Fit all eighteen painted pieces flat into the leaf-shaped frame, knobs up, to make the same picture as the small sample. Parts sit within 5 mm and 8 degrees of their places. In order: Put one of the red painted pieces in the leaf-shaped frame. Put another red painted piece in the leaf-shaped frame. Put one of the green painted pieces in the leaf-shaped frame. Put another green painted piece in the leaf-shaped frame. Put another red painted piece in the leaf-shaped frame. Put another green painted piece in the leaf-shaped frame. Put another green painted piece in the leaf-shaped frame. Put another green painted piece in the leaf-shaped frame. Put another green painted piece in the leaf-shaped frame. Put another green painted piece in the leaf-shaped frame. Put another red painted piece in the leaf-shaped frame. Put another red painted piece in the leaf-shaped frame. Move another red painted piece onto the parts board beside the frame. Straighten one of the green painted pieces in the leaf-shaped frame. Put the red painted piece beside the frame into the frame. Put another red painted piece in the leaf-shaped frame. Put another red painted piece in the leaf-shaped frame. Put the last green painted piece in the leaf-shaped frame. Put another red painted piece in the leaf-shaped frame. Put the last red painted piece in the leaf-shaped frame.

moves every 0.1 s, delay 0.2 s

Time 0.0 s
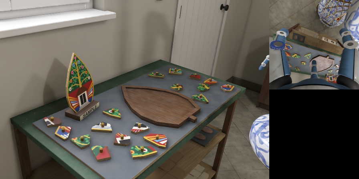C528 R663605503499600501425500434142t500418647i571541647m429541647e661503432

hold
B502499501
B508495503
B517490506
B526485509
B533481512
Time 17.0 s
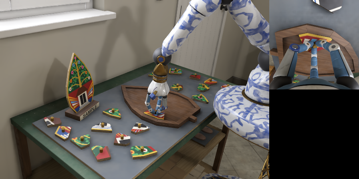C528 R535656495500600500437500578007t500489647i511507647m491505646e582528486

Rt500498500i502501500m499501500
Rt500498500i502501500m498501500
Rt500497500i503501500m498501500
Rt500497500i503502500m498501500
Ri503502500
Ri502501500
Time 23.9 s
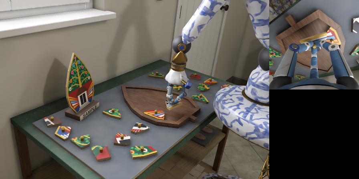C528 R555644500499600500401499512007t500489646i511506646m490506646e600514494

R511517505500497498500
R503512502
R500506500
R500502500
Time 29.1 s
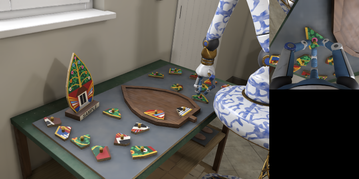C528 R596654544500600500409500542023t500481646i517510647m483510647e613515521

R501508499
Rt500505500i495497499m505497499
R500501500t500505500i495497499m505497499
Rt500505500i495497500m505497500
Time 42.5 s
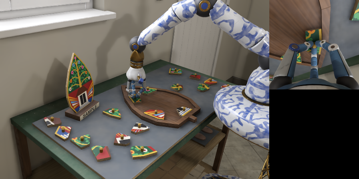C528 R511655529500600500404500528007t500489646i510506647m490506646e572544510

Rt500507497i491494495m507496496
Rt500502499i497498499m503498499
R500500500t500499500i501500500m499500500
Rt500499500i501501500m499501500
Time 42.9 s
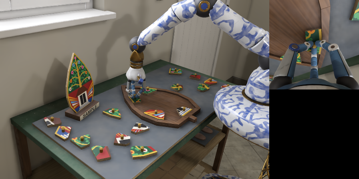C528 R511655529500600500404500528007t500489647i510506647m490506646e572545510

Rt500498500i502501500m499501500
Rt500498500i502501500m498501500
Rt500497500i503502500m497502500
Rt500497500i503502500
Ri503502500m498501500
Ri501501500
R500499500t500496499i502501500m498501500
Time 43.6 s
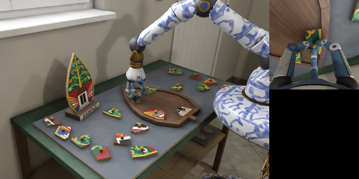C528 R511655529500600500404500528015t500485647i513508646m486508646e572545510

R500495500t500493499i504502500m496503500
R500489500t500495500
R500480500
R500475498t500500501
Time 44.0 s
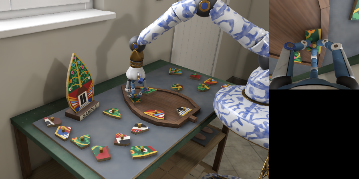C528 R511654529500600500404500528023t500479646i516510646m484509646e573544509

R501481490
R502490479t500502500i499499500m501499500
R504497464t500503499i497498499m503498499e502490478
R506499451t500506498i492496497m508495497
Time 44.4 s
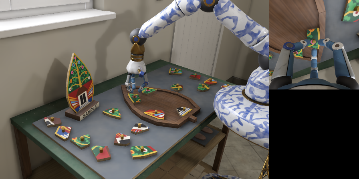C528 R511646526500600500404500528027t500478647i518511646m482511646e575539508

R506499443t500501500i499500500m501499500
R506499441t500503499i497498499m503498499
R507500440t500498501i503502502m496502502
R507500441m497502501
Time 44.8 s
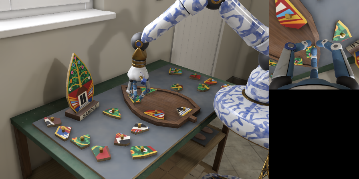C528 R513645505500600501404500528017t500482646i514508645m486508645e576535497

R507501445
R507503450
R504509464i501500500
R502514479
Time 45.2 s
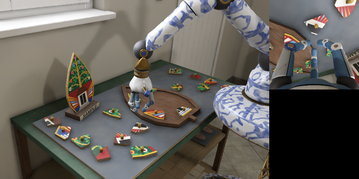C528 R515646482500600501404500528022t500481646i516509647m484509646e578533484

R501513491
R501508497
R500504500
hold
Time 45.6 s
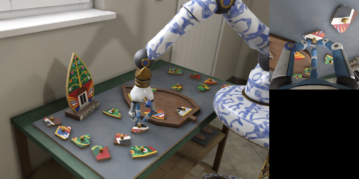C528 R516651471500600500404500528023t500481646i517510647m483510646e576535478

R500500500
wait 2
R500502501
R500506501
R500512500
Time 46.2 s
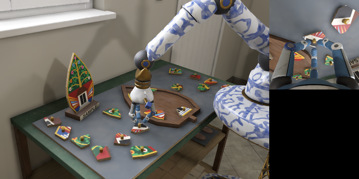C528 R516652471500600500404500528023t500481646i517510647m483510646e576536478

R500515500t500502500i498499500m502499500
R500513500t500505500i496498500m504498500
R500508500
R501503500t500505500i496498500m504498500
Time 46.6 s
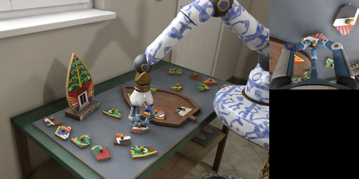C528 R516656471500600500404500528022t500481646i517509647m483510646e574538478

R501501500t500505500i496497500m504497500
Rt500505500i496497500m504497500
Rt500505500i495497500m504497500
Rt500502499i497498499m503499499
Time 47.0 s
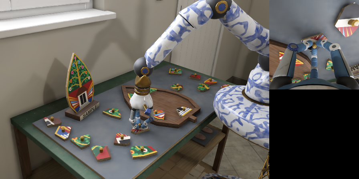C528 R516658471500600500404500528011t500487647i512507647m488507647e573539478

Rt500505497i493496496m507496496
R500497500t500508495i489494493m511494493
R500492500i489494493m511494493
R500483500
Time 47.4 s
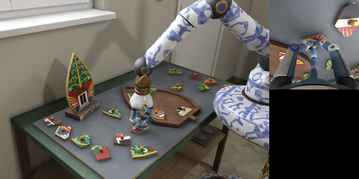C528 R516658471500600500404500528008t500489647i510506647m489506647e573539478

R500477500
R500481500
R500488500
hold
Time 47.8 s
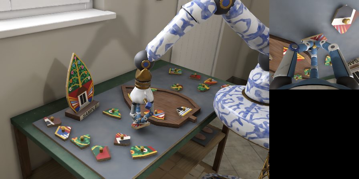C528 R516651471500600500404500528007t500489646i510506647m490506646e576536478

hold
hold
R504496504500502500500
R510493509500505500500
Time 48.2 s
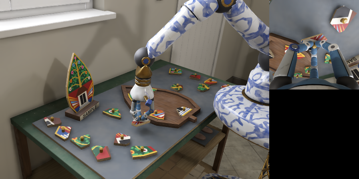C528 R516649471500600500404500528007t500489646i510506646m490506646e577534479

R523490521500512500500
R535488532500518500500
R545491539500522500500
R549496542500525500500
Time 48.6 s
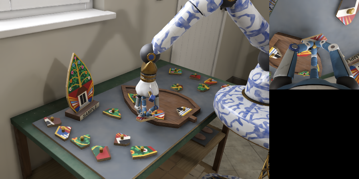C528 R523646478500600500408500540007t500489646i510506646m490506646e581530480

R549499543500525499500
R546501540501523499500
R535508530501518499500
R523515519500512499500
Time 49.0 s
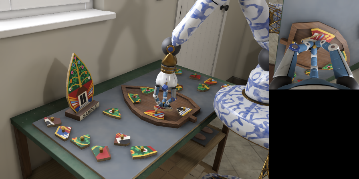C528 R544645495499600499428500569007t500489646i510506646m490506646e592519487

R512516510500506499500
R504512504
R500506500
hold
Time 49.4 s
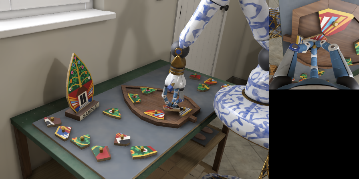C528 R553650502500600500440500580007t500489646i510506646m490506646e593518491

R500500500
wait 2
R500500500
R499501499500499500500
R499504499
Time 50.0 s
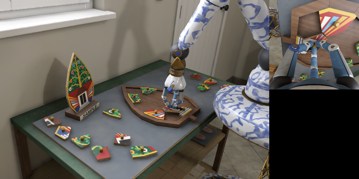C528 R553652502500600500439500580007t500489646i510506646m490506646e592519491

R500507500
R501509500
R501508500
R500505500500499500500
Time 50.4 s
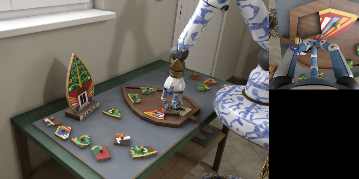C528 R553654502500600500439500579007t500489646i510506646m490506646e591520491

R500503500
R501501499
hold
hold
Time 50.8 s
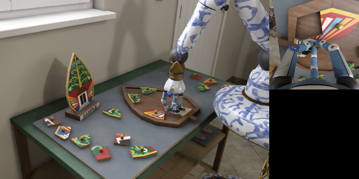C528 R553656502500600500438500579007t500489646i510506646m490506646e589522491

hold
Rt500504498i495497497m505497497
Rt500499500i499500500m501500500
Ri501500500m499500500
Rt500498500i501501500m499501500
Rt500498500i502501500m498501500
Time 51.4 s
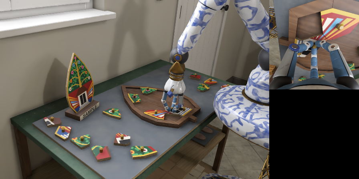C528 R553656502500600500438500579008t500488646i511506647m489506646e589522491

Rt500497500i502501500m498501500
Ri503502500m498501500
Ri502501500
hold
hold
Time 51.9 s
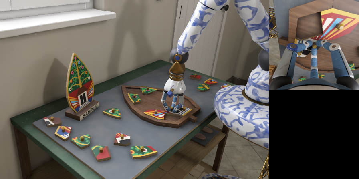C528 R553656502500600500438500579015t500484647i514508647m486508647e589522491

R500497501t500495500i504503500m496503500
R500492500
R500484500t500495500
R499476500i502501500m498501500
R497478494500498500500
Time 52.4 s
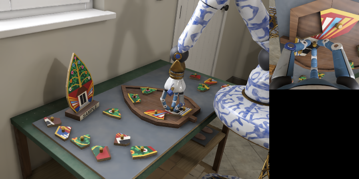C528 R553654502500600500438500579024t500480647i517510647m483510647e590521491

R492487484500495500500
R485495471500491500500t500502499i497498499m503498499
R479499458500488500500t500506498i493496497m507496497
R475500449500485500500t500501499i499499499m501499499
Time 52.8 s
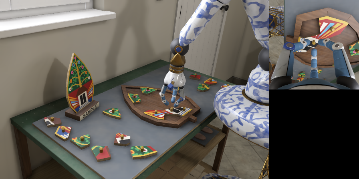C528 R550646497500600500434500575027t500478647i518511647m482511647e595517489

R473501444500484500500t500503499i496498498m504498498
R473501444500484500500t500498502i503501502m497502502
R473500444499483500500i502501502
R473500445499483500500t500499501
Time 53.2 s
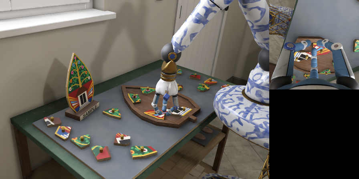C528 R539646475500600501419500559018t500482645i514508645m486508645e591521479

R472501445499484501500
R473501445499484501500
R475501448499484500500
R479505458500487500500
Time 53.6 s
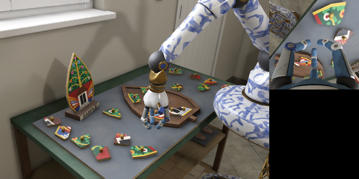C528 R527646451500600500407500537022t500481647i516509647m483510647e585528470

R486511472500492501500
R493513485499496501500
R497510495
R499506499
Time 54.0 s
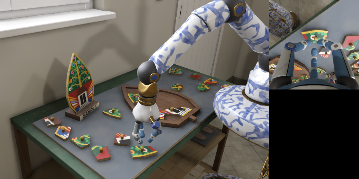C528 R519649435501600501402500521022t500481647i516509647m483510647e579538461

hold
hold
hold
hold
R500502501
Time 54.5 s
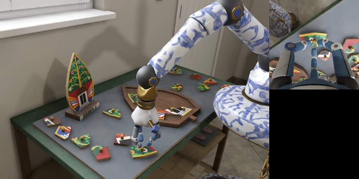C528 R518651435500600500402500521022t500481647i516509647m483510647e577541461

R500506501
R500512501e498507495
R500516500t500503500i497498500m503498500
R500513500t500505500i495497500m504497500
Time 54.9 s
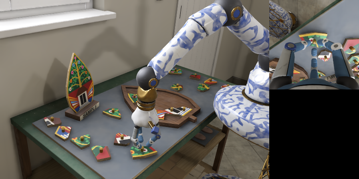C528 R518653435500600500402500521022t500481647i516509647m483510647e577541461

R500508500t500505500m505497500
Rt500505500i495497500m505497500
Rt500505500i495497500m505497500
Rt500505500i495497500m505497500
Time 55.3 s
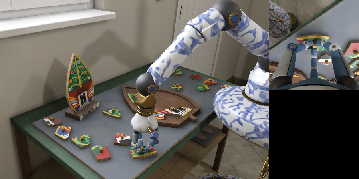C528 R518658435500600500402500521013t500486647i512507647m487507647e575545459

Rt500502499i497498498m504498498
R500501501t500505497i492496495m508496495
Rt500508495i489494492m511493492
R500497500i488494493m511494493
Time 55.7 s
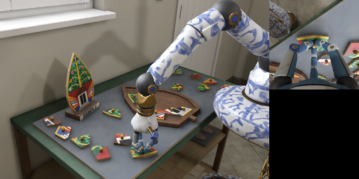C528 R518658435500600500402500521009t500488647i511506648m489506648e576544459

R500491500
R500483500i489494494
R500478500
R500481500
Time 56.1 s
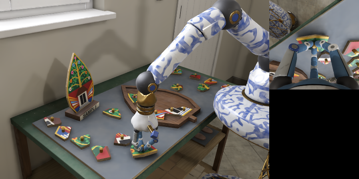C528 R518656435500600500402500521007t500489646i510505646m490506646e576544459

R500488500
R500494500
hold
hold
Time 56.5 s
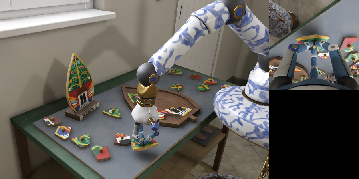C528 R518649435500600500402500521007t500489646i510505646m490506646e578540460

hold
R500497505500502500500
R500494513500507500500
R500490530500516500500
R500488547500526500500
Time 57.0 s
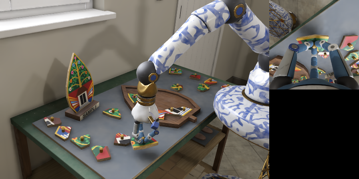C528 R518648436500600500403500523007t500489646i510505647m490506646e579539461

R500491559500532500500
R500496564501535500500
R499499565501536500500
R500499565501536500500
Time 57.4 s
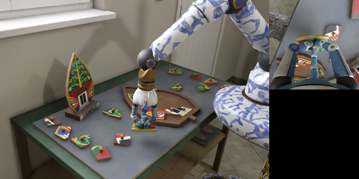C528 R518645457500600499419500559007t500489646i510505647m490506646e581533468

R500500566501536500500
R500500565500536500500
R500500564500535500500
R500502559501532500500
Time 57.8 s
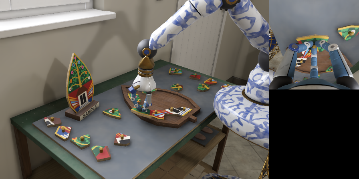C528 R519644486500600500462500592007t500489646i510505647m490506646e581531477

R500508544501524500500
R500515528501515500500
R500515514501507500500
R500511504
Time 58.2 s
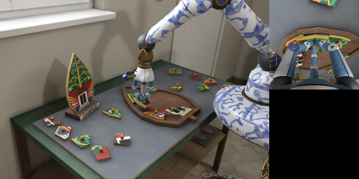C528 R519647508500600500503500600007t500489646i510505647m490506646e578533486

R500505499500500500500
R501501499500500500500
hold
hold
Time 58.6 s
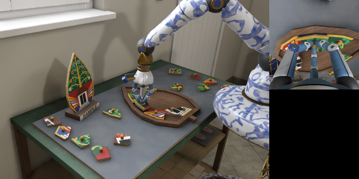C528 R519651510500600500507500600007t500489646i510505647m490506646e575536487

R500501499
R499502499
R500505500
R500507500
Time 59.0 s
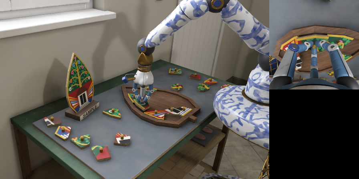C528 R519651510500600500507500600007t500489646i510505647m490506646e575536487

R500508500
R500508500
R500505499
R500502499
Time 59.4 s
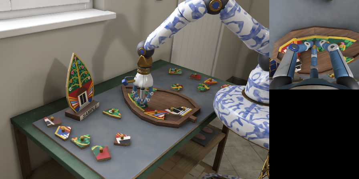C528 R519654510500600500507500600007t500489646i510505647m490506646e574537487

R500501499
hold
hold
Rt500506497i492496496m508495496
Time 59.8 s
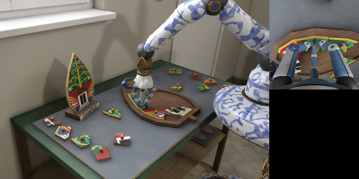C528 R519656509500600500507500600007t500489646i510505646m489506647e573538487

Rt500502499i497499499m503498499
R500499500t500499500i501500500m499500500
Rt500499500i501501500m499501500
Rt500498500i502501500m499501500
Rt500498500m498501500
Rt500497500i502501500m498501500
Rt500498500
Ri502501500
Rt500499500
R500499500t500498500i502501499m498501499
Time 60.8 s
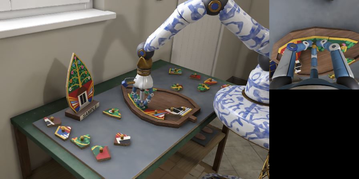C528 R519655509500600500507500600015t500484646i513508647m486508647e574538487

R500495500t500494500i505503499m496503499
R500489500t500495500i505503500
R500480500m497502500
R497475500500501500500
R489481496500505500500
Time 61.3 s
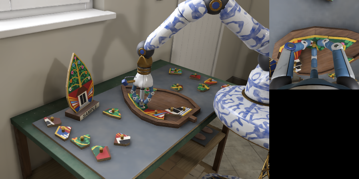C528 R519653509500600500507500600024t500480646i517510646m483510646e574537487

R478491492500510500500t500502500i498499500m501499500
R464498486500517500500t500503499i496498499m503498499
R452501482500523500500t500502500i498499500m501499500
R448502481500525500500t500502499i497498499m503498499
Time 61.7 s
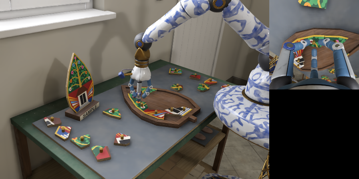C528 R514645508500600500515500599026t500479646i519511647m482511646e575536485

R451504481500524501500t500500501i501500501m500500501
R464509486500518501500
R478514492500511501500
R490513497
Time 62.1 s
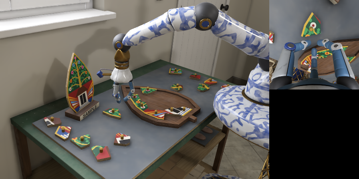C528 R493646500501600500548500588020t500482646i516509646m484509646e565553481

R497509499
R500504500500500501500
hold
hold
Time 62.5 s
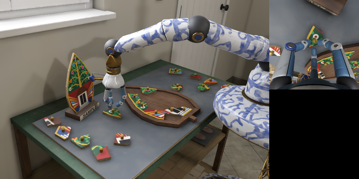C528 R487651498500600500556500583022t500481647i517509647m483510647e562562482

R500502500
R500506500
R500512500
R500516500t500504500i497498500m503498500
